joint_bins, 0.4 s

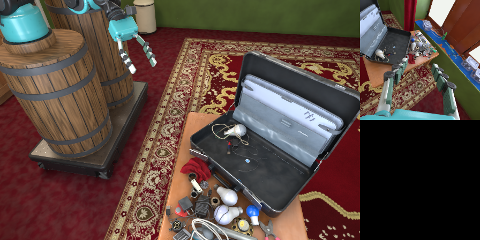R joints -85 30 165 -38 52 -131, 385 526 386, 54 58 -62, 75 -66 4, 67. Camera 1020 779 761, -71 -15 -69, -18 98 -2

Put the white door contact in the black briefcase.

148 166 123 158 136 103 61
